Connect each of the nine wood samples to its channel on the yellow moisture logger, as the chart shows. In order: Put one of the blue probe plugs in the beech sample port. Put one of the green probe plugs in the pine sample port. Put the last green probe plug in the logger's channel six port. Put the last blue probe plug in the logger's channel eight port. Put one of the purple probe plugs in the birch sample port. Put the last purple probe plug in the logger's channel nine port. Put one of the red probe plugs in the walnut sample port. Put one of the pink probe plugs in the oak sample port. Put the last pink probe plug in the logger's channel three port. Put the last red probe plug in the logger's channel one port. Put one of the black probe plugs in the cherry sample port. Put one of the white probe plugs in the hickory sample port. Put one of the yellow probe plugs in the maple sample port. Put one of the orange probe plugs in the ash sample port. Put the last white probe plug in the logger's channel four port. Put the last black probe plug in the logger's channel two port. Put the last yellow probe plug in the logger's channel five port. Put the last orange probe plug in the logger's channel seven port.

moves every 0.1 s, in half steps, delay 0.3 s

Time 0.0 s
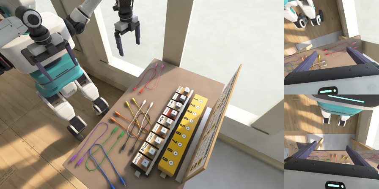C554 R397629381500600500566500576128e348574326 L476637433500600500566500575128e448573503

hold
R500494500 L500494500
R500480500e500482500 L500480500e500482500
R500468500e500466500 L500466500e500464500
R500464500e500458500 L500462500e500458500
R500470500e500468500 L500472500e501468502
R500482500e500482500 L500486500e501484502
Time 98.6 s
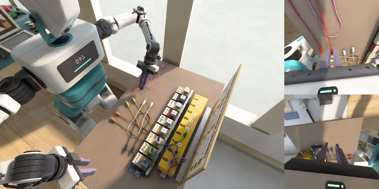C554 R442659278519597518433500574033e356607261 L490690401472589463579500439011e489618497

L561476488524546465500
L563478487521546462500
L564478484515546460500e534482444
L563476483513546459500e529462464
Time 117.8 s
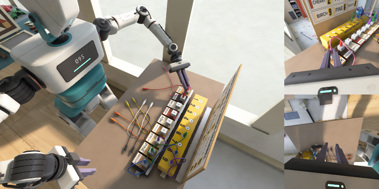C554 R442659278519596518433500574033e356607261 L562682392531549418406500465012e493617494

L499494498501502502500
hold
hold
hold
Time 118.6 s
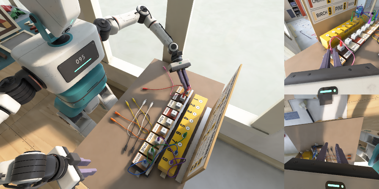C554 R443659278519597518433500574033e356607261 L562682392529551419406499465012e493616494

hold
hold
hold
hold
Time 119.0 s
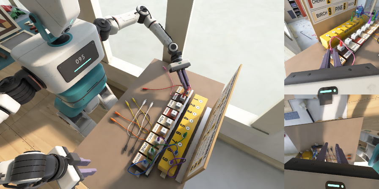C554 R443659278519597518433500574033e356607261 L562682392530550419406500465014e493616494

hold
L500502500
hold
hold
hold
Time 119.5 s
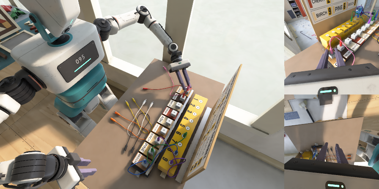C554 R443659278519597518433500574033e356607261 L562683392530550419406500465027e493616494

L495486516
L486468534
L481448553501500502500
L477434560504500503500
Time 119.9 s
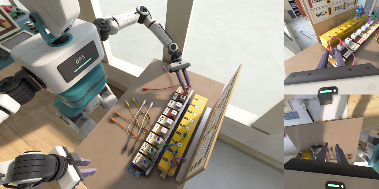C554 R443659278519597518433500574033e356607261 L561683392530550419406500465027e493616494

L476424553514502506500
L476424544525504509503
Re500502500 L474458550539506513500e484476508
L469504562551506519500
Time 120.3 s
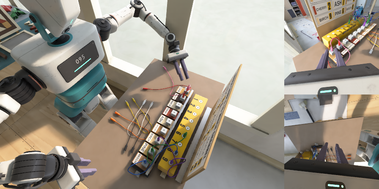C554 R443659278519597518433500574033e356607261 L558672402530552420406500465027e485609502

L467538570559506521500
L466556572561506522505
L464558573562506519500
L464556573562506519500e540532472
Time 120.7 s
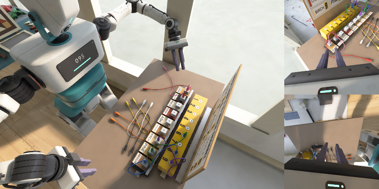C554 R442659278519597518433500574033e356607261 L551665415519578440405500469029e480604504

Re498496501 L462550574562506519500e542536464
L465546575564506518500e543538461
L463544576563506517500
L464542573563506517503
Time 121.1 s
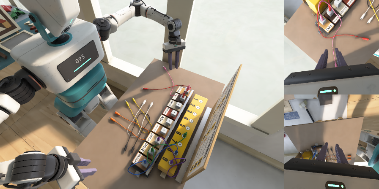C554 R442660278519597518433500574033e356607261 L543677432505598480404500472032e487608500

L470532563555506514500
L477522546541504510500
L484514526524502508500
L494506510
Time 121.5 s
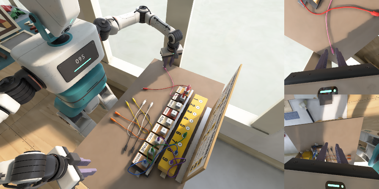C554 R443659278519597518433500574033e356606261 L536685448494597525403500476032e495615492

hold
hold
hold
hold
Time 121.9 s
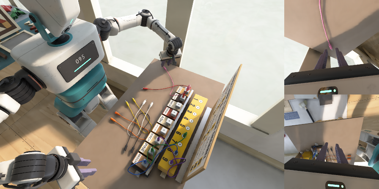C554 R443659278519597518433500574033e356606261 L533687453490591539403499477035e498619488

L502514504500508500500
L503528505500514500500
L504536507500514500500
L503536505500512500500
L502532504
L500526500
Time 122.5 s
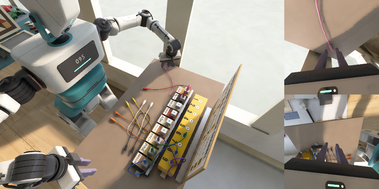C554 R443659278519597518433500574033e356606261 L534690453492591540402499482035e498620489

L500516500
hold
L500504500500502500500
L500504500500502500466
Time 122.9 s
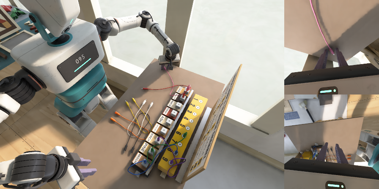C554 R443659278519597518433500574033e356606261 L534697454494591541401499488035e498621488

hold
hold
hold
hold
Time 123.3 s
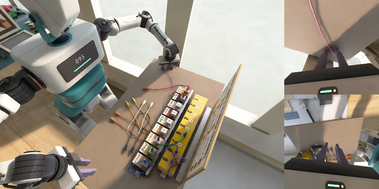C554 R442659278519596518433500574033e356606261 L534698454495591541401500488034e498621488

hold
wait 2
L497482499
L498458496498500501500
L507436474488500499500
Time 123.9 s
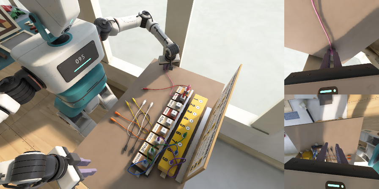C554 R442659278519596518433500574033e356606261 L534698454495591541401500488011e498621488

L513428448478500498500
L522430421469500496500
L525438406462502497500
L527442397458502497500
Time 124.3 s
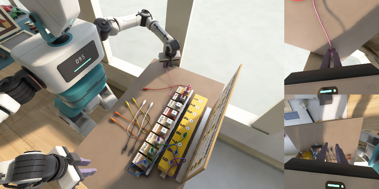C554 R443659278519597518433500574033e356606261 L534692453495592539401500489011e497619489

L528444395457502496500
L528444395457502496500e514494484
L527444393456502494500e514492484
L528446390454502495500
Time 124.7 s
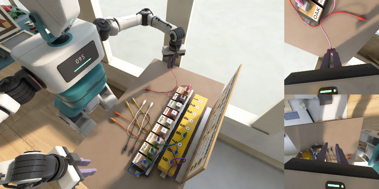C554 R443659278519597518433500574033e356606261 L540675432498599511401499490011e500618487

L529450388452502496500
L530456385451502497500
L531462384451502497500
L532468381450502495500
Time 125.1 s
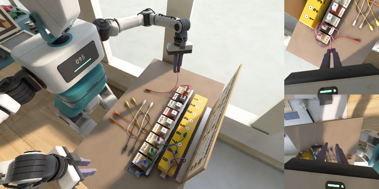C554 R442659278519597518433500574033e356606261 L546663409501598479400500492011e503617483

L531472379448500496500
L530478378448500496500
L531484379448502496500
L530504389451502497500
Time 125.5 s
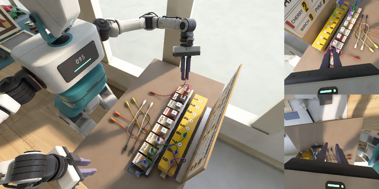C554 R443659278519597518433500574033e356606261 L552654383503584445400499494011e506621476

L527526402455500497500
L519556429467498497500
L513578457478498498500
L507578478488500499500
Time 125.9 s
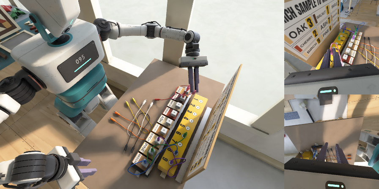C554 R443659278519597518433500574033e356606261 L559651358503558418400499496011e508631467

L502560490
L498532496499500498500
L499510498
hold
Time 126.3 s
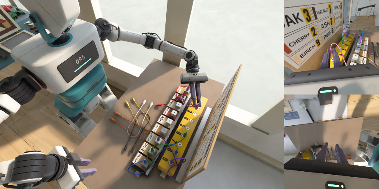C554 R443659278519597518433500574033e356606261 L562665346503542409400499496011e506644459

hold
hold
hold
hold
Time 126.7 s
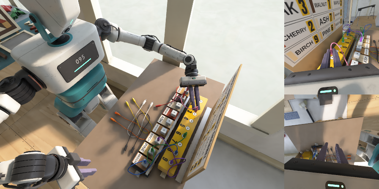C554 R443659278519597518433500574033e356606261 L562669346504541409400500496011e505646459

L503510501496500502500
L504518500494500501500
L504524500e494510497
L502522499497498499500e496506497
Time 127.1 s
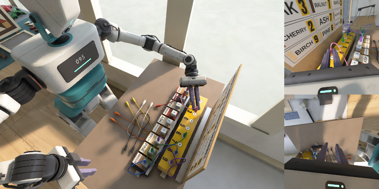C554 R443659278519597518433500574033e356606261 L562669346503541409400500496011e505646459

L500522500e497506499
L500522500e498508496
L500520500
hold
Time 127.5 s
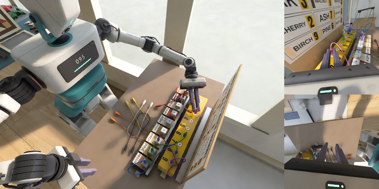C554 R443659278519597518433500574033e356606261 L563673346503538407400500496011e503648458

hold
L500520500500500500500
L500528500498500501500
L501534502498500501500
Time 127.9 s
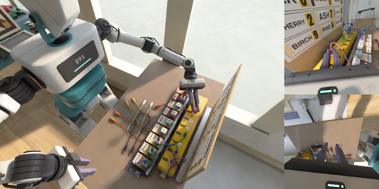C554 R442659278519596518433500574033e356606261 L563674346504537407400500496011e503649458

L501538502500500500500
L501536502
L500530500505500502500
L501530497517500502500
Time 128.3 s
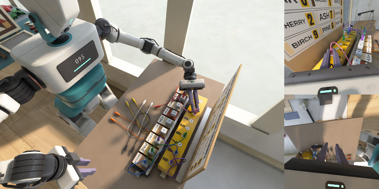C554 R442659278519596518433500574033e356606261 L563675346504534406400500496011e502651457

L500530496526500502500
L500530496523498501500
hold
L501522497505500502500
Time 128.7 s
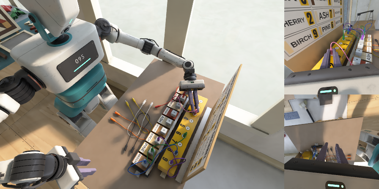C554 R442659278519596518433500574033e356606261 L563676346503534406400500496011e502650456

L502514499501500502500
L499506498500500500500
L499498498500500500500
L499496498
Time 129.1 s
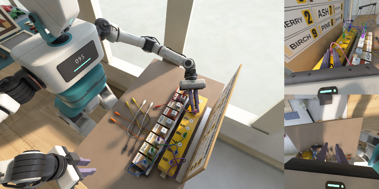C554 R442659278519596518433500574033e356606261 L563676346504542409400500496011e504647457

hold
hold
L500500500
L500502500498500501516
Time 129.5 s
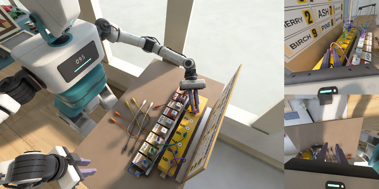C554 R443659278519597518433500574033e356606261 L563676346504542409400500496011e504647457

L500504500
hold
hold
hold
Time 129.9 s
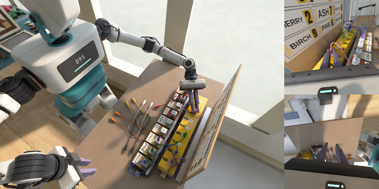C554 R443659278519597518433500574033e356606261 L563676346504541409400499496011e504648457

hold
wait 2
L499486519
L497470538
L497452558
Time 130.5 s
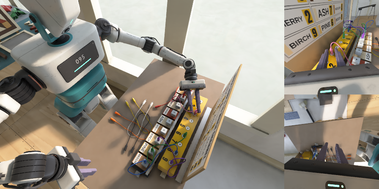C554 R443659278519597518433500574033e356606261 L563676346504541409400499496027e504648457

L496440570500504500500
L490428571504516500500
L480426560509530500500
L471436540512544498500
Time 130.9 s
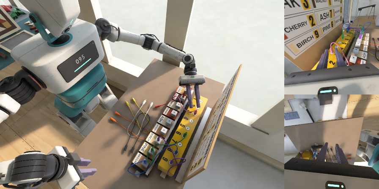C554 R443659278519596518433500574033e356606261 L562670353504541409400499495027e503645464

L462456522516554496500
L454476515518558495500
L449492518520560494500
L443504521518560491500
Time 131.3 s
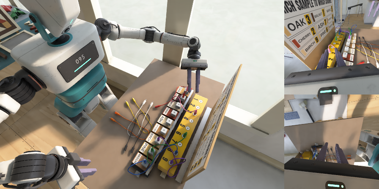C554 R443659278519596518433500574033e356606261 L559657365491545411401500510027e506636467

L442512524517560489500
L446514526516560487500
L448512525513560486500e512464455
L449512527512558485500e512460471
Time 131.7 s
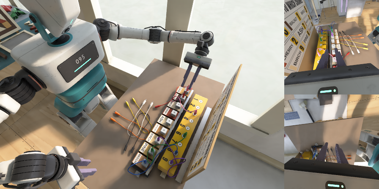C554 R443659278519597518433500574033e356606261 L549653370458557429414500551027e514628452

L451512528511558483503e509460479
L453514527509558484500e506462486
L457514525505558484500e505460493
L461512525504558482500e503466496
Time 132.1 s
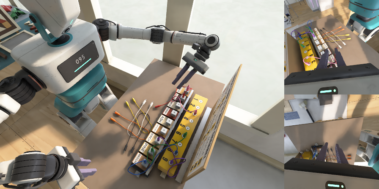C554 R443659278519597518433500574033e356606261 L537656375439568459444500583027e516621443

L465510523501558481500e503474494
L469512519500558482500e501474497
L472512515497556481500e503464501
Re500498500 L475512513495556482500e499454503
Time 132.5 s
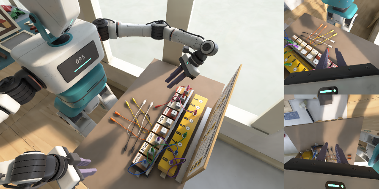C554 R443659278519597518433500574033e356606261 L527659382439579494490500600030e517613441

L479510511493558483500e498446501
L484510508492558484500e496450502
L487510505490556485500e497468506
L489512501488556486500e497484508
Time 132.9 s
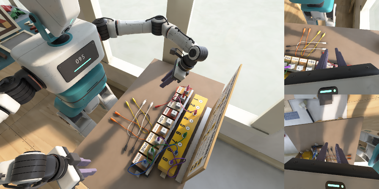C554 R443659278519597518433499574033e356606261 L520661386454587517534500594030e518606441

L493512499486558487500
L494510497485558490500
L494510494484556491500
L497512490483556493500
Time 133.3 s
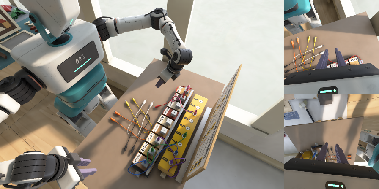C554 R443659278519597518433500574033e356606261 L517664387472592526566499575030e517598442

L501510488482556496500
L502510487482558496500e497500524
L503510485480558497500
L504510482480556501500
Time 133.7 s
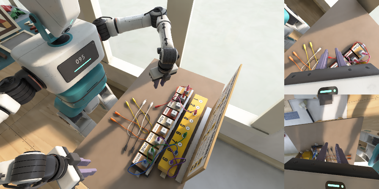C554 R443659278519596518433500574033e356606261 L516666386493597522594499534030e517598446

L504512482481556503503
L506510481481558503500
L506510481482558505500
L503512480482558509500
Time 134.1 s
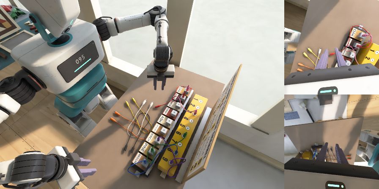C554 R442659278519596518433500574033e356606261 L516668383501599511600500496030e516600451

L501514481483558511500e498512513
L501514481485558510500
L500516482486556512500
L498518483487558514500
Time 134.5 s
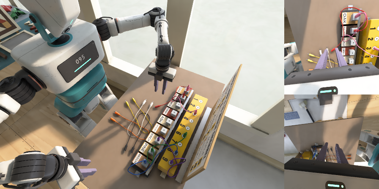C554 R443659278519596518433500574033e356606261 L518671378497600496586500450033e515604456

L496524484488558515500
L495538482491556516500
L493552483494552514500
L492554484495540512500e505524461
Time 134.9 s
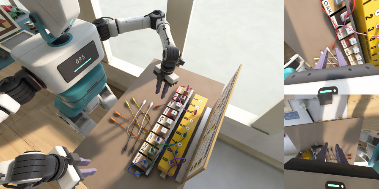C554 R443659278519597518433500574033e356606261 L518674375486598489562500421033e516607456

L492548489497528506500
L494528494499514503500
hold
hold
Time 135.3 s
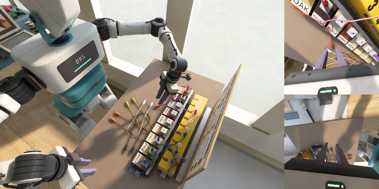C554 R443659278519597518433500574033e356606261 L516683371470595492525500403033e517614448

hold
L493518499499500494500
L485536497501500488500
L486544499
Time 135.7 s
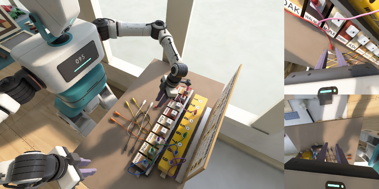C554 R443659278519597518433500574033e356606261 L515688370468594495517500401033e517615445

L495540498500500496500
L507530501
L515516503
L513506502
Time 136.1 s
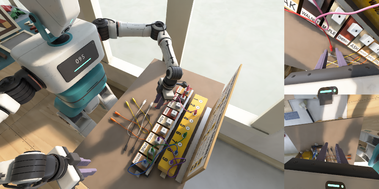C554 R442659278519597518433500574033e356606261 L513694369473596495517500401033e517617445

hold
L505504502501500497467
hold
hold
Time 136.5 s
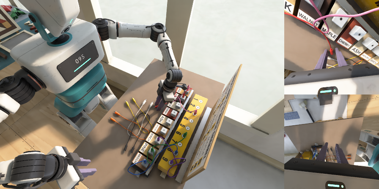C554 R442659278519596518433500574033e356606261 L514698370473596495516499401033e516619445

hold
hold
hold
hold
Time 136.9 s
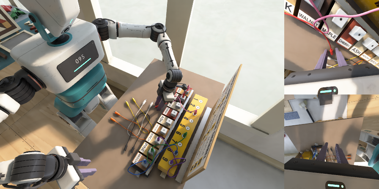C554 R442659278519596518433500574033e356606261 L515698370473596495517500401033e517619445

hold
hold
hold
L502484499
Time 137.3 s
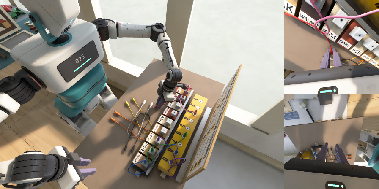C554 R442659278519597518433500574033e356606261 L515698370474596495516500401012e517619445

L502458499500502500500
L509428500500504496500e504462500
L518410500502506490500e504450500
L530402500502512483500e504446498
L542400503503518476500
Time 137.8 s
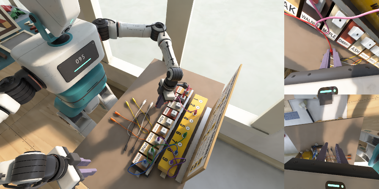C554 R443659278519597518433500574033e356606261 L515694370474596495516500401012e517617445

L559408501502526465500
L574420499502530456500
L582436497499532451500
L584448496494534451500
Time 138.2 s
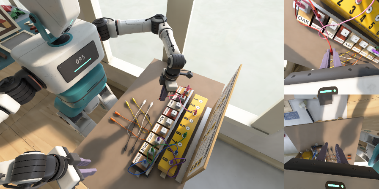C554 R443659278519597518433500574033e356606261 L522673370486599498507499400012e517606445

L581458496490534451500e493480538
L580464494488532452500
L578472493485532454500
L576480489480534454500
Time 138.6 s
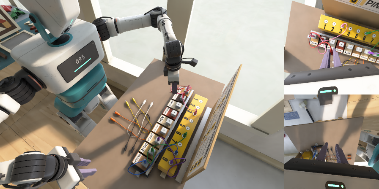C554 R443659278519596518433500574033e356606261 L539659370520598496483499402012e517598447

L573486489478534455500
L571490490475534457500
L570508488471532459500
L565530491473530462500
